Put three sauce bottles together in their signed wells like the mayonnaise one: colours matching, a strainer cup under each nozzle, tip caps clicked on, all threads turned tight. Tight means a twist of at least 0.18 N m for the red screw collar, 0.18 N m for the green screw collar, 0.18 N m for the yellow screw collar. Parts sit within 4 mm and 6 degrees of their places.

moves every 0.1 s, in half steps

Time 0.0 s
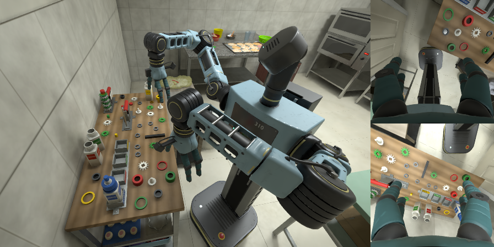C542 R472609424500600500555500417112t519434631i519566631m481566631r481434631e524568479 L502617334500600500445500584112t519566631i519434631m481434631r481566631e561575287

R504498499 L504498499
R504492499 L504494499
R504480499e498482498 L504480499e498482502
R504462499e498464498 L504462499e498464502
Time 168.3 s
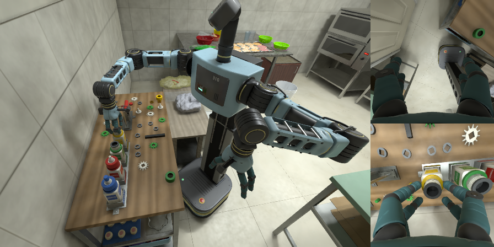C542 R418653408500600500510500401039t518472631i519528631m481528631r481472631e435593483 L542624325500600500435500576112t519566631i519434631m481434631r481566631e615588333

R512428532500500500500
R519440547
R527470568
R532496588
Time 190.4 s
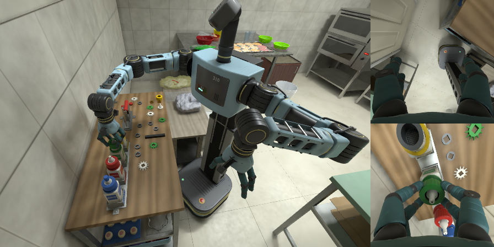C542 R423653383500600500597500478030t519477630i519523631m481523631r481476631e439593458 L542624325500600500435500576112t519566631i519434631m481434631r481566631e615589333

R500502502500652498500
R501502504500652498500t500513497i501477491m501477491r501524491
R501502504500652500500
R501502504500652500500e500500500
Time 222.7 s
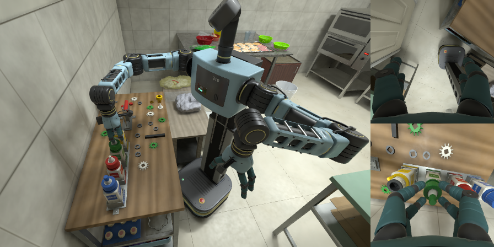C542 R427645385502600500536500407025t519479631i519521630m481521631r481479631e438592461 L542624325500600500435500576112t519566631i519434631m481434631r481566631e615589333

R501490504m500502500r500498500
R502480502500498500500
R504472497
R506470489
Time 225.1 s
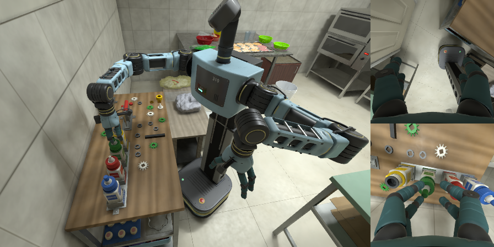C542 R428640381502600500536500407027t519478631i519522631m481522631r481475634e440589456 L542624325500600500435500576112t519566631i519434631m481434631r481566631e615589333

R492508532
R491518528
R493528518
R496534511
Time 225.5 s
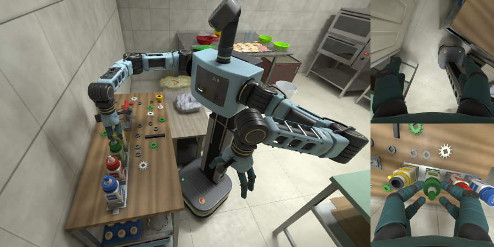C542 R427643385502600500536500407027t519478631i519522631m481522631r481478631e438590460 L542624325500600500435500576112t519566631i519434631m481434631r481566631e615589333

R499532506
R501524504
R501514504
R501508504
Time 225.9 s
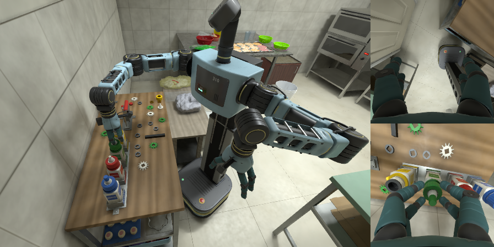C542 R427646385502600500536500407027t519478631i519522631m481522631r481478631e438592461 L542624325500600500435500576112t519566631i519434631m481434631r481566631e615589333

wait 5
R502500502
hold
hold
R500500502500502500500t500511500i500489500m500489500r500511500
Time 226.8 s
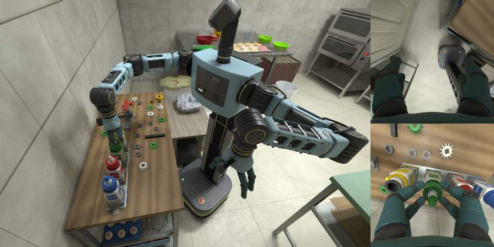C542 R427647385502600500536500407027t519478631i519522631m481522631r481478631e438592461 L542624325500600500435500576112t519566631i519434631m481434631r481566631e615589333

Rt500503499i500496499m500496499r500506498
Rt500503500i500497500m500497500r500505500
Rt500505500i500495500m500495500r500505500
Rt500504501i500496501m500496501
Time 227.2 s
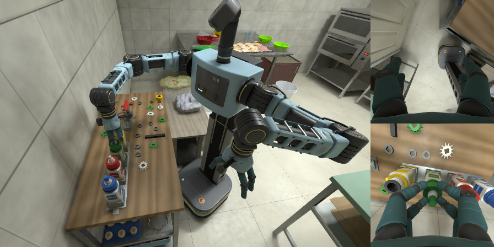C542 R427647385502600500536500407016t519484631i519516631m481517631r481485631e438592460 L542624325500600500435500576112t519566631i519434631m481434631r481566631e615589333

Rt500505500i500496500m500496500
R501496504t500501499i500498499m500497499r500504498
R501492504t500505498i500493497m500491496r500510496
R500490502500498500500t500508496i500487494m500485493r500516493
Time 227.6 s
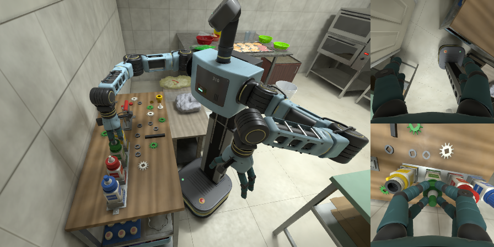C542 R427647385502600500536500407006t519489630i519512630m481515631r481486631e438592460 L542624325500600500435500576112t519566631i519434631m481434631r481566631e615589333

R500488502t500508496i500487494m500484493r500517492
hold
R503492504t500501500i500497499m500488496r500512495
Rt500496502i500505502m500496499r500504499
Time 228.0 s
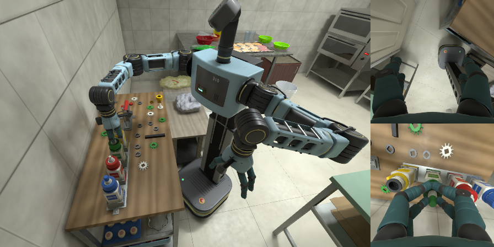C542 R427645385502600501536500407000t519493628i519505628m481514631r481487631e438592460 L542624325500600500435500576112t519566631i519434631m481434631r481566631e615589333

hold
Rr500505498
Rt500502499i500497499m500490496r500511496
Rt500507497i500490496m500484493r500517493
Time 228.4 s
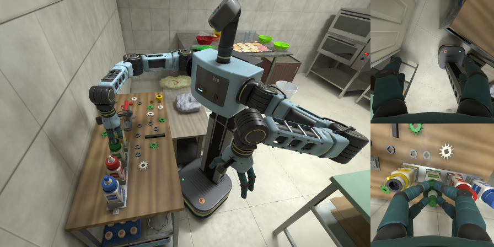C542 R427645385502600501536500407003t519490630i519509629m481515631r481487631e438592460 L542624325500600500435500576112t519566631i519434631m481434631r481566631e615589333

Ri500490495r500517492
Rm500484493
Rt500498501i500502501m500493497r500507497
R500500502t500496501i500505502m500496498r500504498
R500504502
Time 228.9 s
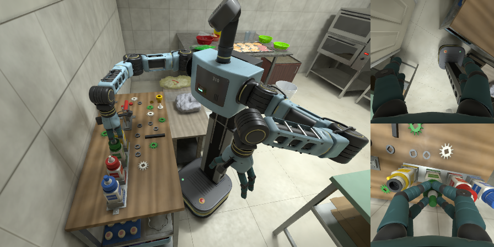C542 R427645385502600501536500407001t519490629i519508629m481515631r481487631e438592460 L542624325500600500435500576112t519566631i519434631m481434631r481566631e615589333

R500508502t500499500i500501500m500493497r500507497
R501510504t500505498i500494497m500486495r500513494
R501508504t500507497i500490495m500483493r500516493e500498500
Rr500516493
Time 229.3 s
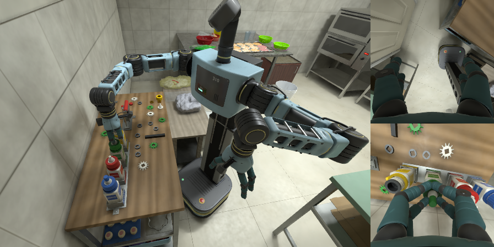C542 R427647385502600501536500407000t519493628i519505627m481514631r481487631e438592460 L542624324500600500435500576112t519566631i519434631m481434631r481566631e615589333

Rt500501499i500497499m500488495r500512495
Rt500496502i500505503m500496499r500504499
hold
Ri500504502
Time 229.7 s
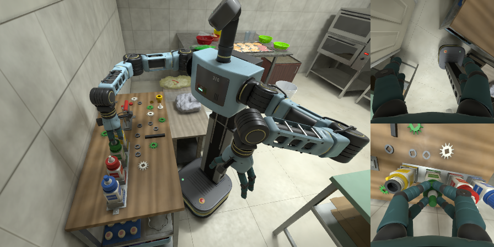C542 R427647385502600501536500407003t519490630i519509629m481515631r481487631e438592460 L542624325500600500435500576112t519566631i519434631m481434631r481566631e615588333

Rt500503499i500497498m500490496r500511496
Rt500505498i500493497m500487495r500513495
R501498504500502500500t500501499i500498498m500491496r500508496
Rt500493501i500508502m500500499r500499499
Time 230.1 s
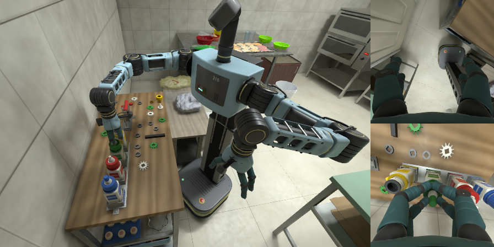C542 R427647385502600501536500407000t519492629i519506628m481515631r481487631e438592460 L542624325500600500435500576112t519566631i519434631m481434631r481566631e615588333

Rt500488502i500514503m500505500r500493500
Rt500489502i500513503m500506500r500492500
Rm500506500r500493500
Rm500503500r500497500
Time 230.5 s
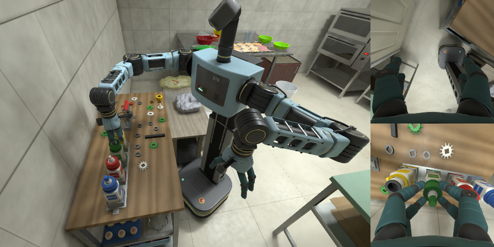C542 R427647385502600501536500407022t519480631i519519631m481520631r481480631e438592460 L542624325500600500435500576112t519566631i519434631m481434631r481566631e615588333

hold
R500498502
R500488502498500502500
R501476504499498504500
R496452509
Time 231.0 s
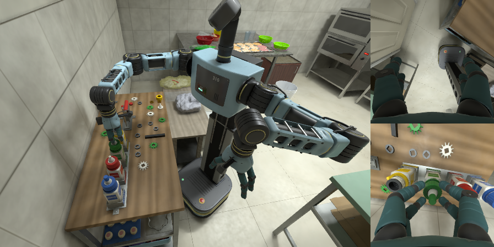C542 R427645385501600500536500407024t519479631i519520631m481521631r481479631e438591461 L542624324500600500435500576112t519566631i519434631m481434631r481566631e615588333

R490434514
R478428522
R467438530
R455462541
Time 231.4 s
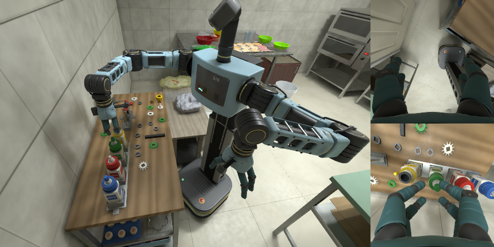C542 R423634388500600500536500407024t519479631i519520631m481521631r481479631e438587463 L542624324500600500435500576112t519566631i519434631m481434631r481566631e615588333

R446488548
R441520553e492502536
R441542553e492510536
R448552548e494516532
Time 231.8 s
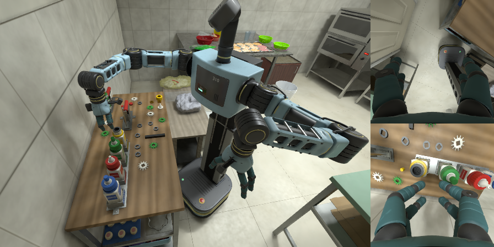C542 R414637396500600500536500407024t519479631i519520631m481521631r481479631e436587468 L542624325500600500435500576112t519566631i519434631m481434631r481566631e615589333

R457550540e494524523
R471540530e497518519
R482528522
R490516512
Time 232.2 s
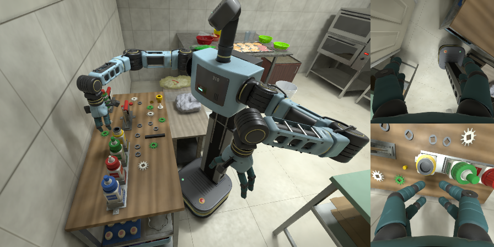C542 R409644400500600500537500407024t519479631i519520631m481521631r481479631e435590472 L542624325500600500435500576112t519566631i519434631m481434631r481566631e615588333

hold
hold
hold
hold
B500500495
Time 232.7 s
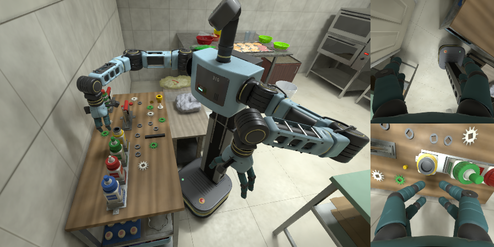C542 R408644400500600500536500407024t519479631i519520631m481521631r481479631e435590472 L542624325500600500435500576112t519566631i519434631m481434631r481566631e615588333

B499500482
B497501464
B496501448
B496501439
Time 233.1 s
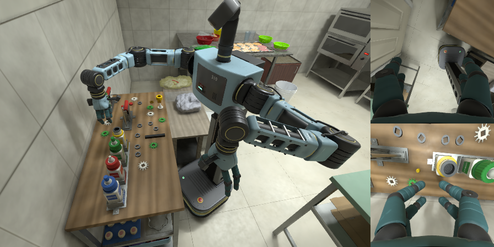C542 R405644418500600500525500403024t519479631i519520631m481521631r481479631e439590484 L529624327500600500445500583112t519566631i519434631m481434631r481566631e605588328

B496501439
B497502447
B498501461
B499500479
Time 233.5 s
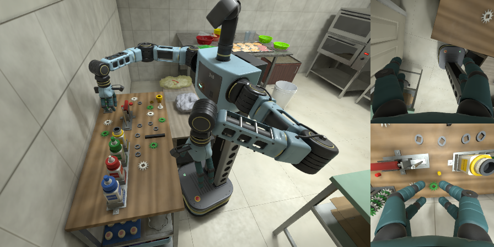C542 R403644440500600500512500401024t519479631i519520631m481521631r481479631e447590502 L513624333500600500457500590112t519566631i519434631m481434631r481566631e587588322

hold
hold
hold
hold
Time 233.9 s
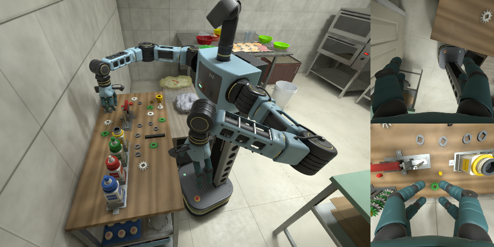C542 R403644440500600500511500401024t519479631i519520631m481521631r481479631e448590503 L513624333500600500457500590112t519566631i519434631m481434631r481566631e586588322

hold
R502498512500508500500
R505498526500518500500
R505496550500530500500
R507496574498540500500
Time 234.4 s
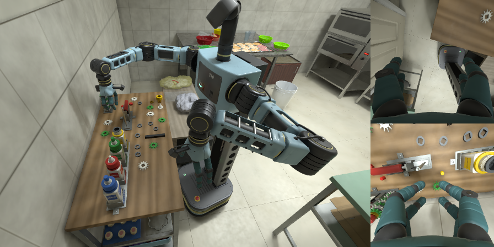C542 R404644443500600500504500400024t519479631i519520631m481521631r481479631e448590506 L513624333500600500457500590112t519566631i519434631m481434631r481566631e586588322

R510494600498546500500
R511492618500550500500
R513492628500552500500
R512494632502552498500
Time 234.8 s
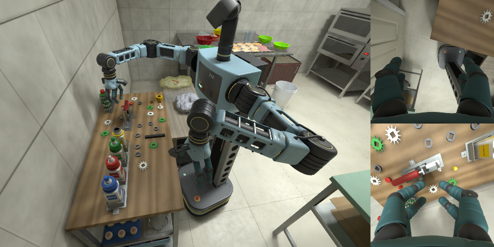C542 R405643460499600500477499403024t519479631i519520631m481521631r481479631e453591521 L513624333500600500457500590112t519566631i519434631m481434631r481566631e586588322

R509496630500552498500
R506500631500552498500
R495506629500552500500e547498569
R484516627502550500500e539500556
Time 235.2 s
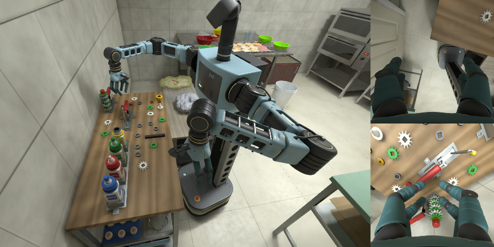C542 R406643481500600499450499413024t519479631i519520631m481521631r481479631e461591535 L513624333500600500457500590112t519566631i519434631m481434631r481566631e586588322

R469528618502550500500e527502536
R457542608502550500500e513508518
R449556591502552500500e500510502
R448570574500552500500
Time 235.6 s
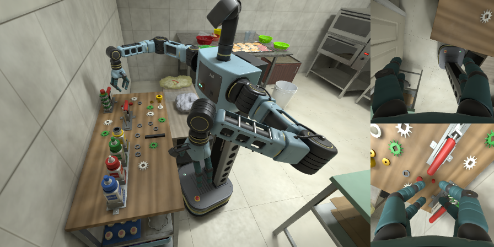C542 R399649499500600500428500430024t519479631i519520631m481521631r481479631e464592540 L513624333500600500457500590112t519566631i519434631m481434631r481566631e586588322

R454586559500552500500
R464600545500552502500
R475606531502552502500
R487604519502550502500
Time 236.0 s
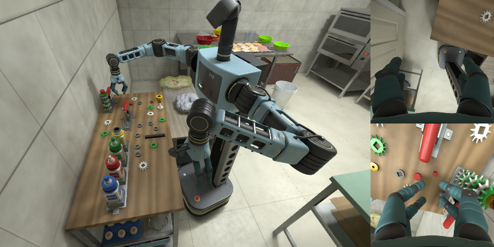C542 R393664507501600499411501454024t519479631i519520631m481521631r481479631e462596537 L513624333500600500457500590112t519566631i519434631m481434631r481566631e586588322

R494592509500550502500
R498576502500550502500
R502554500500544502500
R504536497500534502500
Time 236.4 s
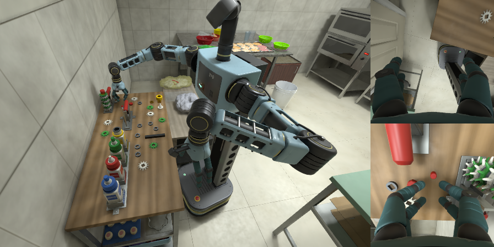C542 R392677508501600500402501480024t519479631i519520631m481521631r481479631e460600534 L513624333500600500457500590112t519566631i519434631m481434631r481566631e586588322

R504520499500522502500
R502510500
hold
R502500500500500500500
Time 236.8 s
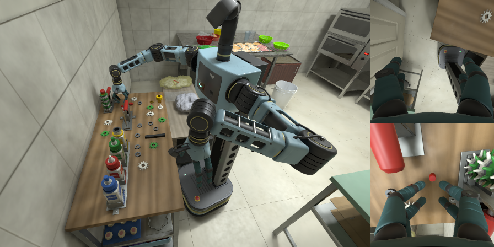C542 R392680508500600500401500489024t519479631i519520631m481521631r481479631e460601533 L513624333500600500457500590112t519566631i519434631m481434631r481566631e586588322

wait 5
R502498500
hold
hold
R502506498t500502499i500496499m500497499r500503499
R502518498t500507498i500488496m500489497r500511497
R502534498t500503499i500495498m500496499r500505499
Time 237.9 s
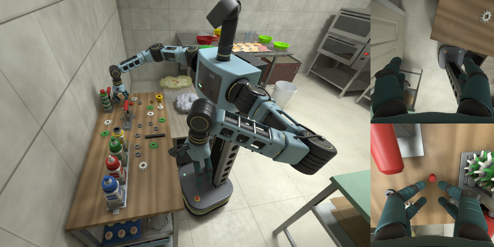C542 R392681508500600500401500489019t519482630i519517630m481518630r481482630e460601533 L513624333500600500457500590112t519566631i519434631m481434631r481566631e586588322

R502544500t500508498i500488496m500489496r500512496
R502544500t500497501i500506502m500505502r500495502
R502536502
R502522500i500509503
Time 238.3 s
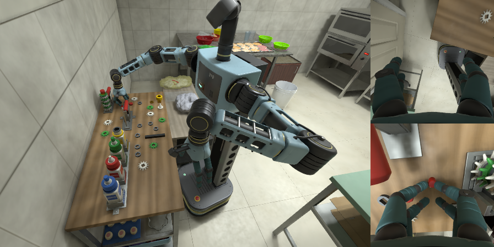C542 R391687507500600500401500489010t519485630i519511628m481514629r481487629e459604531 L513624333500600500457500590112t519566631i519434631m481434631r481566631e586588322

R504516501i500510503
Ri500511504
R500514502i500512505
Ri500512505
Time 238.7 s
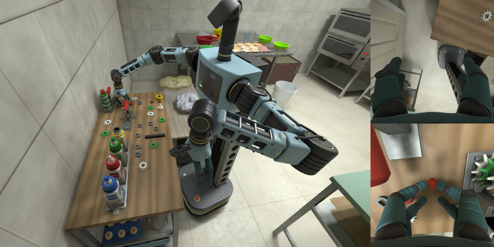C542 R391688507499600499401499489020t519481631i519518629m481519631r481481631e459604531 L513624333500600500457500590112t519566631i519434631m481434631r481566631e586588322

Ri500509504
Ri500499501
Ri500495499
hold
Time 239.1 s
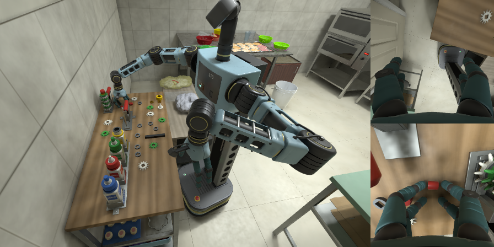C542 R391690508500600500401500489026t519481631i519524632m481519631r481481631e459605530 L513624333500600500457500590112t519566631i519434631m481434631r481566631e586588322

hold
R502498500i500498499
hold
hold
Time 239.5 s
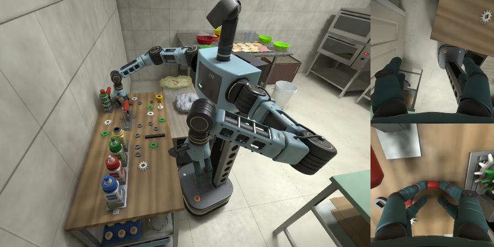C542 R391689507500600500401500488023t519481631i519520631m481519631r481481631e459605530 L513624333500600500457500590112t519566631i519434631m481434631r481566631e586588322

hold
R503498504
R501500504
R499502504
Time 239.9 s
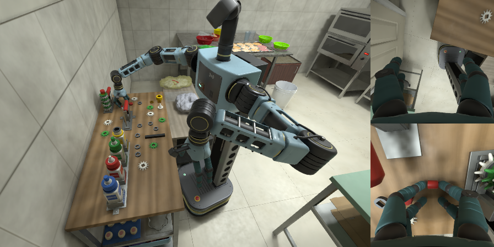C542 R392689508500600500401500488022t519481631i519520631m481519631r481481631e459605530 L513624333500600500457500590112t519566631i519434631m481434631r481566631e586588322

R499504504
hold
hold
hold
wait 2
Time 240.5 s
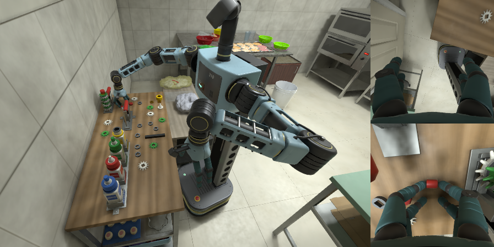C542 R391690508500600500401500489022t519481631i519520631m481519631r481481631e459605530 L513624333500600500457500590112t519566631i519434631m481434631r481566631e586588322

hold
R500500500
hold
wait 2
R502498500500502500500t500504501i500495500m500495500r500505500
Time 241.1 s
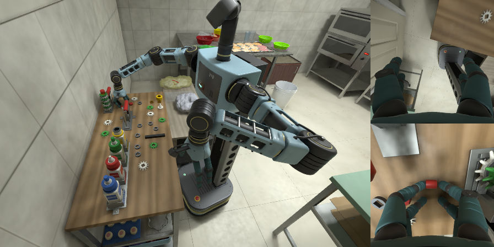C542 R391690508500600500401500488022t519481631i519520631m481519631r481481631e459605530 L513624333500600500457500590112t519566631i519434631m481434631r481566631e586588322

hold
Rt500504500m500495500r500505500
Rt500506500i500495500m500495500r500505500
Rt500501500i500500499m500495500r500505500
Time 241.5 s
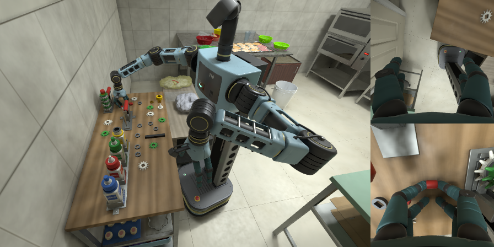C542 R391690508500600500401500489015t519485632i519516632m481513631r481487631e459606529 L513624333500600500457500590112t519566631i519434631m481434631r481566631e586588322

Rt500502499i500498499m500499499r500501499
Rt500504498i500492497m500496498r500505498
Rt500507497i500488496m500492496r500508496
R502494502
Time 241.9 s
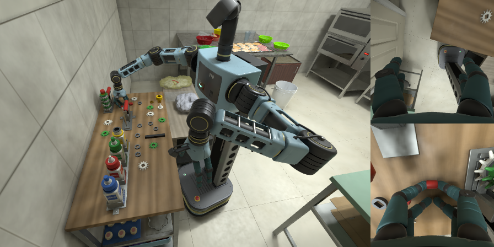C542 R391690508500600500401500489014t519485631i519516631m481509629r481491630e459606529 L513624333500600500457500590112t519566631i519434631m481434631r481566631e586588322

R502486502t500507497
R502476502500498502500m500497499
R502470500e501482508
R502466500
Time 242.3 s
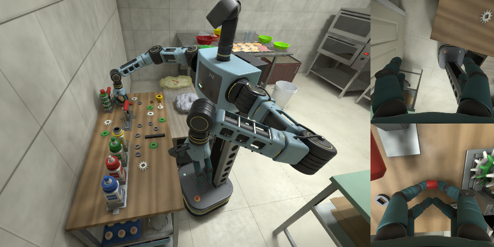C542 R391687508500600500401500489013t519486631i519516631m481507628r481494628e459604531 L513624333500600500457500590112t519566631i519434631m481434631r481566631e586588322

R502464500
R502468500
R502476502
R502484502
